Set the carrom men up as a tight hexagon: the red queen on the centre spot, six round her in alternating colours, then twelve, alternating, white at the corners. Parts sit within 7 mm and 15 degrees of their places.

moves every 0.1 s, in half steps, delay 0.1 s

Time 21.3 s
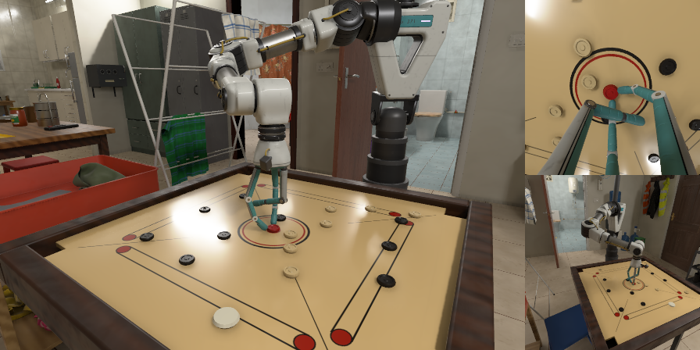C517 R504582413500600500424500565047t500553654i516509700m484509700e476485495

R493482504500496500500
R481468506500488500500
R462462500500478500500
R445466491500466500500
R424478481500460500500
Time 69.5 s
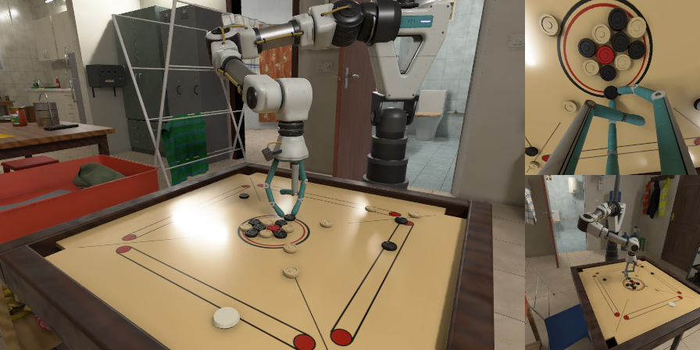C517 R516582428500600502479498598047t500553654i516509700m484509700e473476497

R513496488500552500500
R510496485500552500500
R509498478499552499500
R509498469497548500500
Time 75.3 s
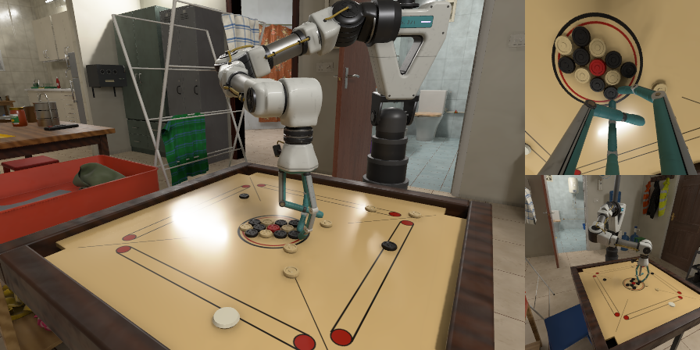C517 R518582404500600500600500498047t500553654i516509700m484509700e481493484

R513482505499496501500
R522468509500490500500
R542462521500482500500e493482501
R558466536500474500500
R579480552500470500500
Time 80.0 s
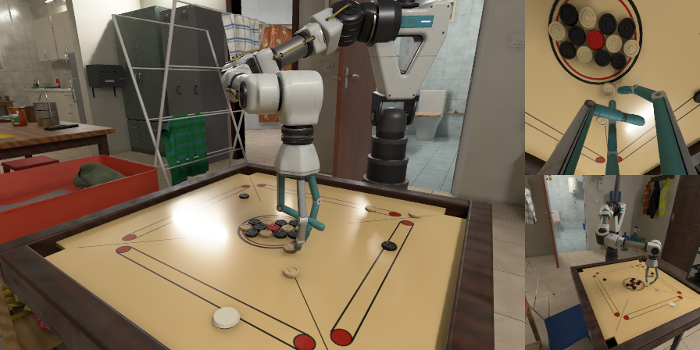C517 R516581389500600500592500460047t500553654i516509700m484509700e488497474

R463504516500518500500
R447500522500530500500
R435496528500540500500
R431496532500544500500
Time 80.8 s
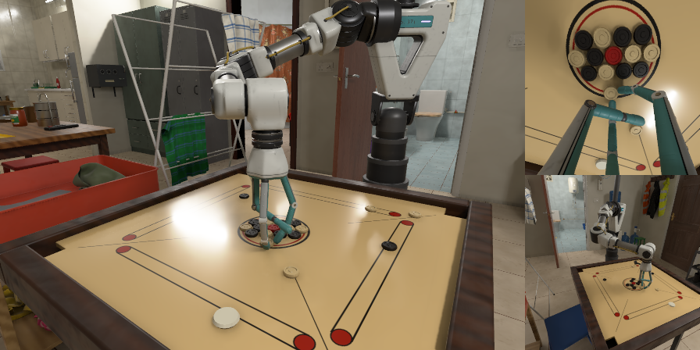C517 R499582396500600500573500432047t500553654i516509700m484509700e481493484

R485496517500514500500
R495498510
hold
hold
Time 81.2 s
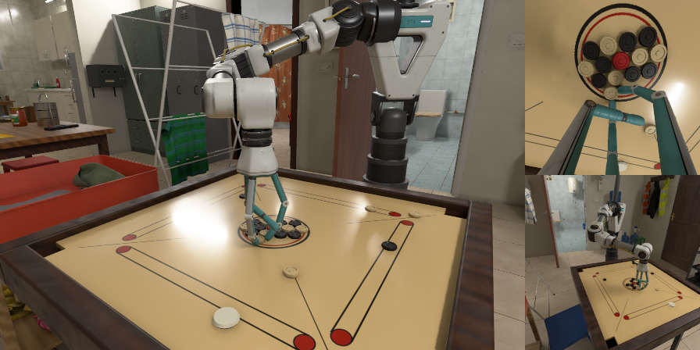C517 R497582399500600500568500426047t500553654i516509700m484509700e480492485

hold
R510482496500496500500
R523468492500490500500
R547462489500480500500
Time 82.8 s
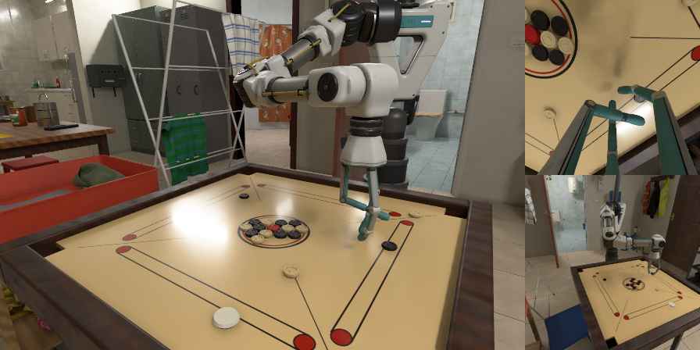C517 R553577392500600500596500471047t500553654i516509700m484509700e499504463

R609510491499466501500
R575510495499476501500
hold
hold
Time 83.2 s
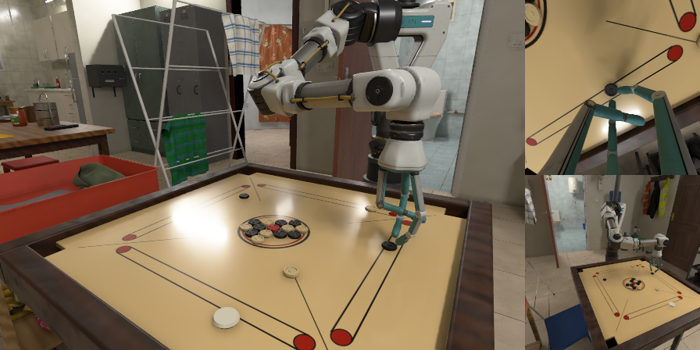C517 R567579391499600500599501486047t500553654i516509700m484509700e507508456

hold
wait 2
R503508503
R500518503
R491520503
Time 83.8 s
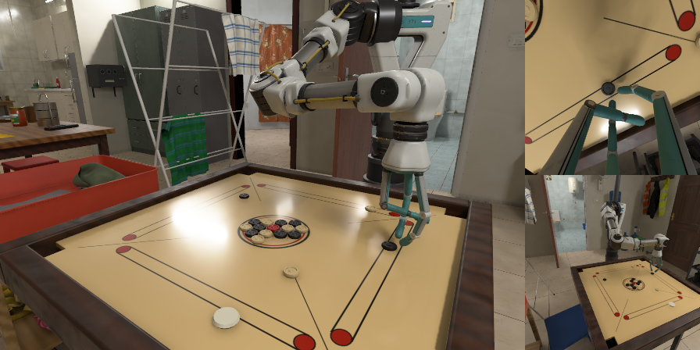C517 R568580391500600500599500486047t500553654i516509700m484509700e507508456

R476514501500504500500
R446504498500514500500
R417500496500526500500
R386498495500538500500
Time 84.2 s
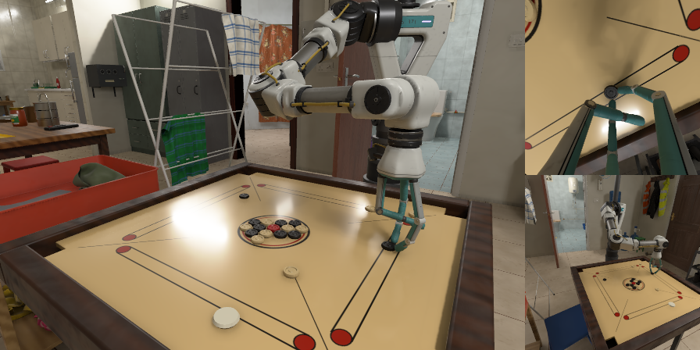C517 R563582390500600500599500483047t500553654i516509700m484509700e504508459

R366498494500544500500
R356498495500548500500
R353498498500550500500
R353498504500550500500
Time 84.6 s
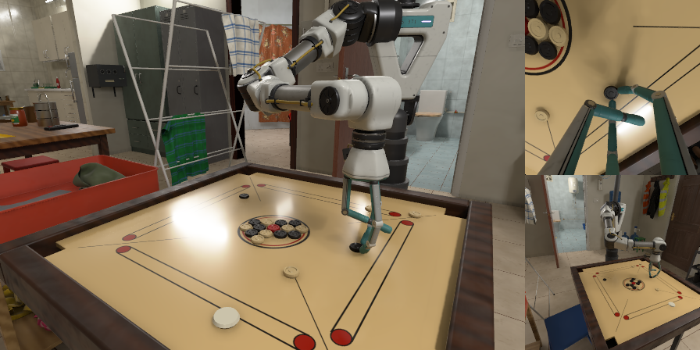C517 R543582389500600500592500461047t500553654i516509700m484509700e496504467

R354496511500550500500e449464551
R362496523499548501500
R372496530499546501500
R393496538499540501500
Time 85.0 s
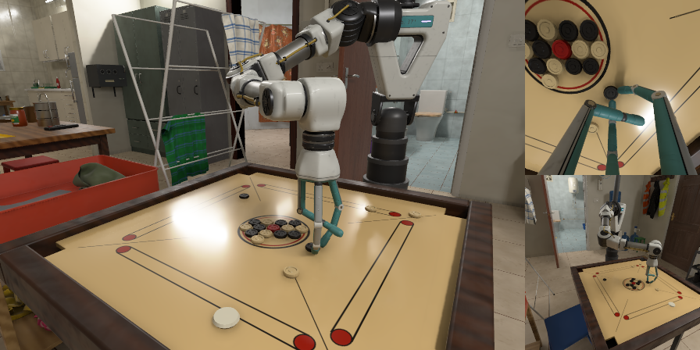C517 R518582392500600500576500435047t500553654i516509700m484509700e488498475

R412496538500532500500
R438496536500524500500
R460496527500516500500
R480496519
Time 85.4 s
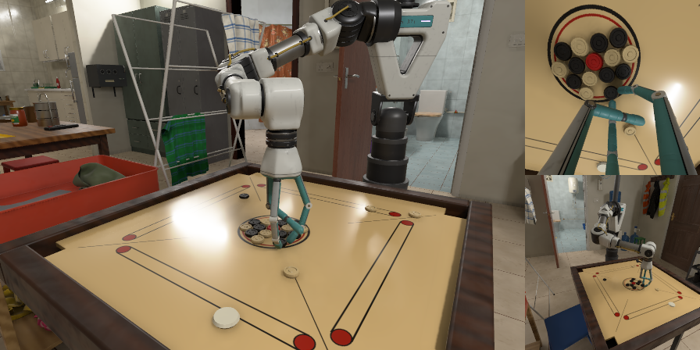C517 R506582396500600500566500425047t500553654i516509700m484509700e483495482

R493496510
R498498504501502501500
R500498503
hold
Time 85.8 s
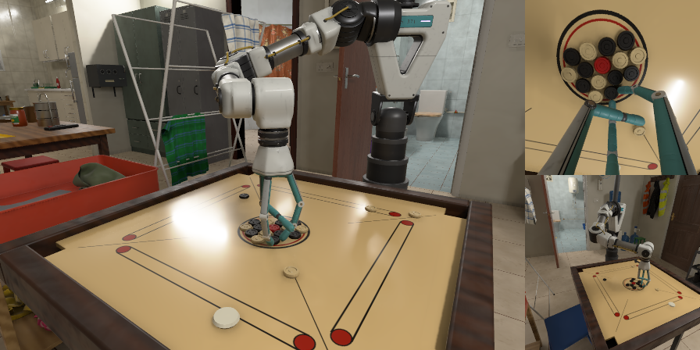C517 R505582398500600500564500423047t500553654i516509700m484509700e482494483

hold
hold
hold
R507482493500504500500
R512468481500510500500
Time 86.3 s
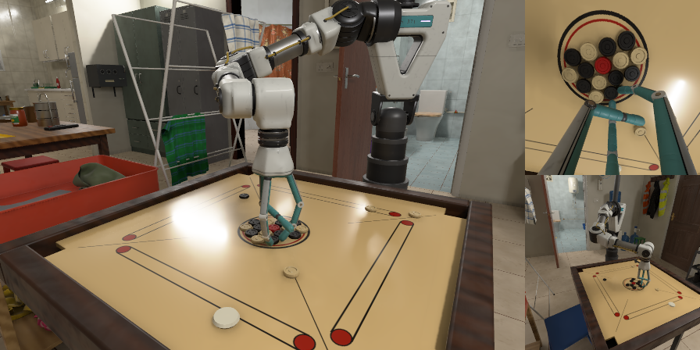C517 R504582398500600501564501423047t500553654i516509700m484509700e482494483

R517462462500516500500
R520466443500522500500
R524478423500524500500
R524486406499526501500
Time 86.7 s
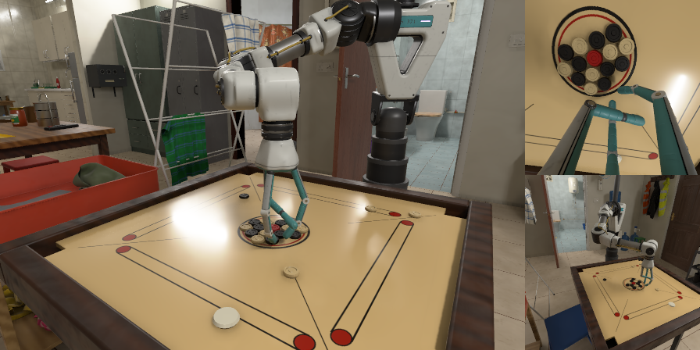C517 R507577388500600501554500416047t500553654i516509700m484509700e486495476

R527496398499526501500
R526502396499526501500
R526506402499526501500
R522510416499524501500
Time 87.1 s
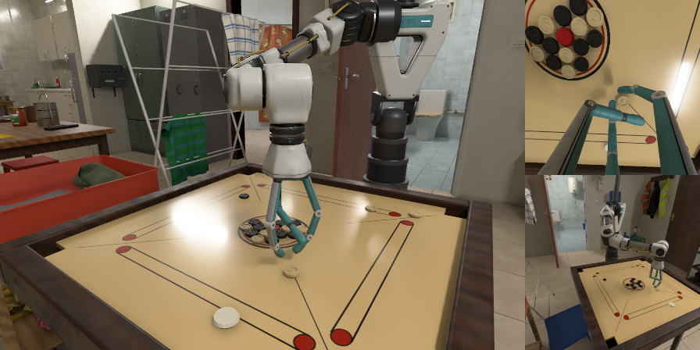C517 R511578372500600501542501409047t500553654i516509700m484509700e496498462

R516508444499518501500
hold
R505498490
hold
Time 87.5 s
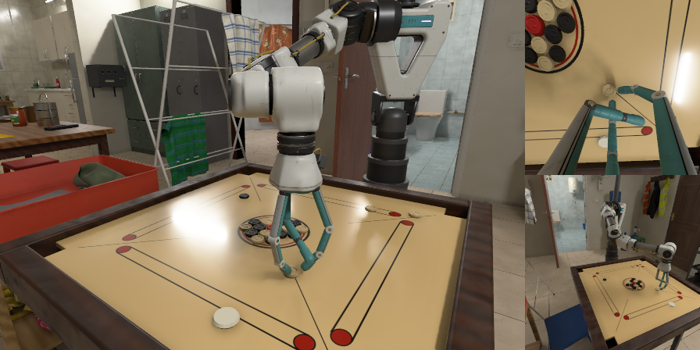C517 R512579367500600501536501407047t500553654i516509700m484509700e501499456

hold
hold
R501510501
R501520504
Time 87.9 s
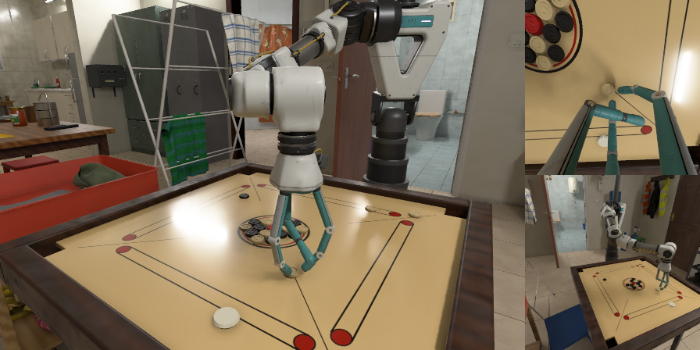C517 R513579366500600500536500407047t500553654i516509700m484509700e501499456

R500520514500498500500
R499512528500496500500
R500504558500490500500
R504500586500482500500
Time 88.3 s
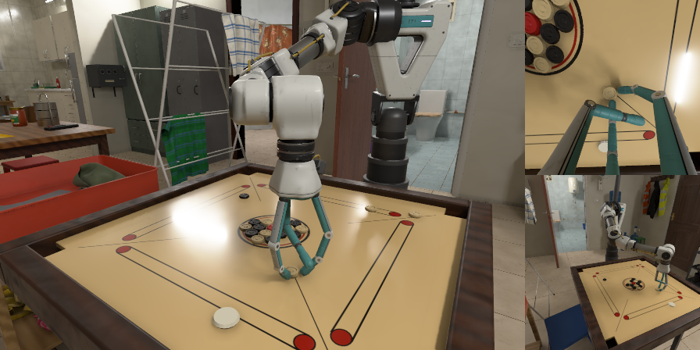C517 R512582371500600500539500408047t500553654i516509700m484509700e500500458

R506498609500476500500
R509496621500476500500
R505496613500480500500
R503496599501484499500
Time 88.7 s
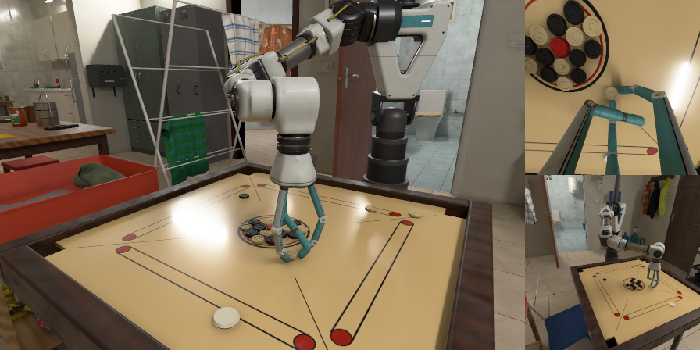C517 R513582387499600499549500413047t500553654i516509700m484509700e489499473

R499496575501490499500
R500496552
hold
R501498516500498500500
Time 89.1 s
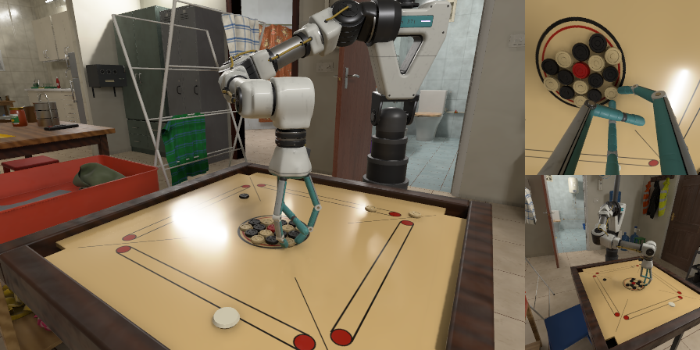C517 R513582396500600500552500415047t500553654i516509700m484509700e484497481

hold
hold
hold
R506482500500496500500
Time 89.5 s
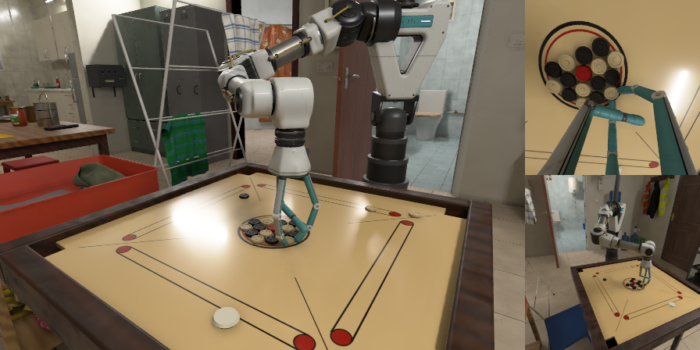C517 R513582397500600500553500415047t500553654i516509700m484509700e484496481

R514470500500488500500
R532462514500476500500
R554466531500466500500
R576478552500458500500
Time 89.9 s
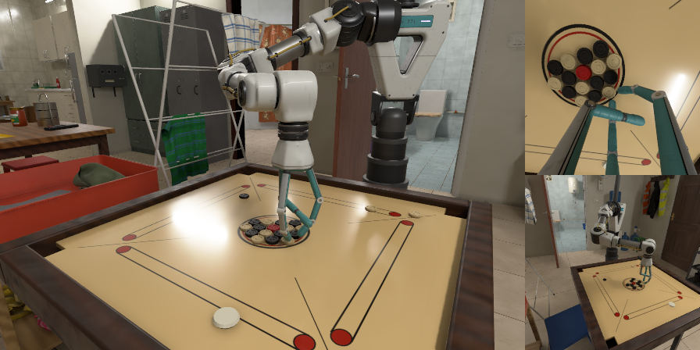C517 R516578398500600499561500421047t500553654i516509700m484509700e483495481

R591488565500454500500
R602494574501454499500
R607496576501454499500
R609498578501454499500
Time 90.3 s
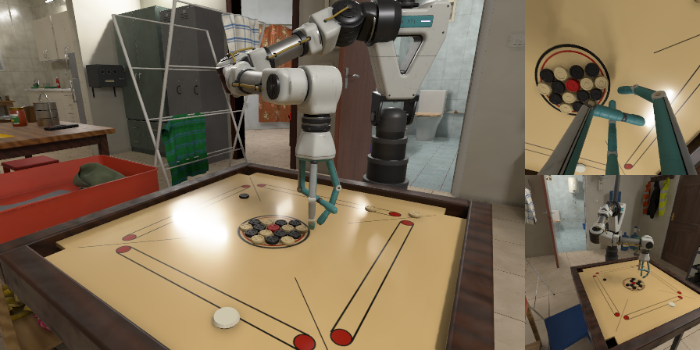C517 R531576409500600500579500438047t500553654i516509700m484509700e483495483

R608496577500452500500
R608496577500452500500
R606498578500452500500
R606498578501452499500
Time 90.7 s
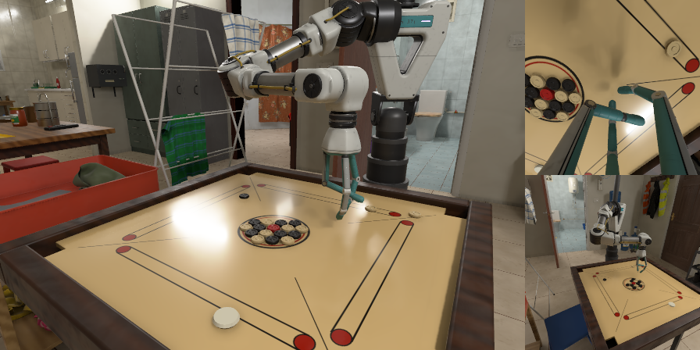C517 R547576420500600499592500460047t500553654i516509700m484509700e484498483

R606498578503454500500
R608500577503452500500
R607504576500454500500
R598508570500452500500
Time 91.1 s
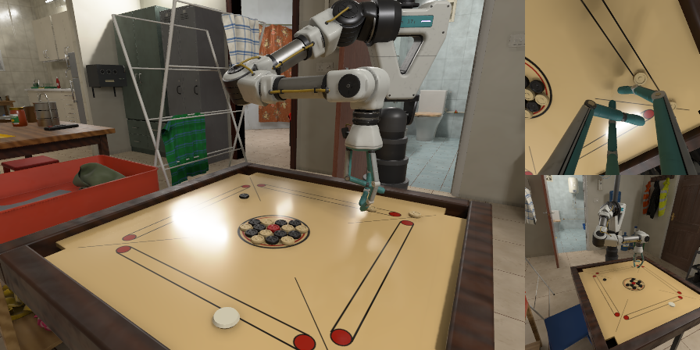C517 R564577432500600500599500485047t500553654i516509700m484509700e489504479

R586510562500456500500
R558508544500468500500
hold
R512502510500492500500
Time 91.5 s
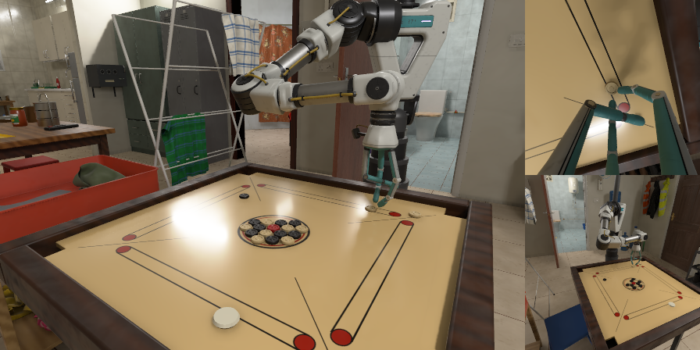C517 R575578440500600500600500505047t500553654i516509700m484509700e493509477

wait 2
R501498501
R503498503
R503508503
R500520503
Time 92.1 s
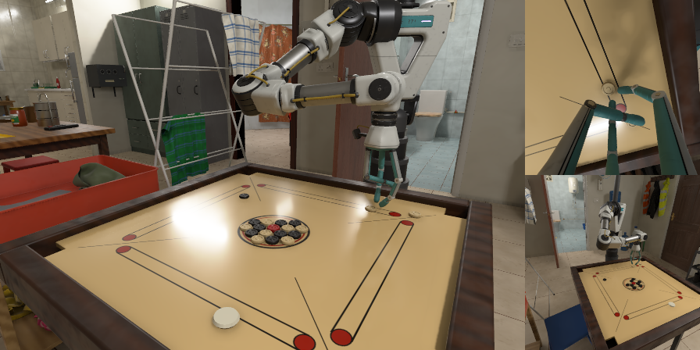C517 R575579440500600500600500506047t500553654i516509700m484509700e494509476

R490520504500498500500
R474514502500494500500e475478518
R446506504500484500500e454454530
R419500505500472500500
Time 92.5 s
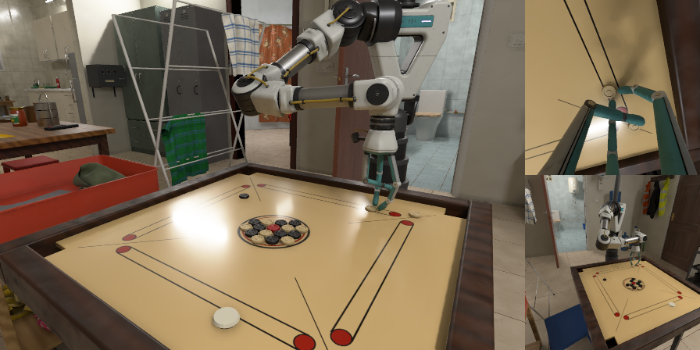C517 R572582441500600500600500508047t500553654i516509700m484509700e491507479

R397498507500462500500
R384498508500454500500
R377498509500450500500
R372498507500450500500
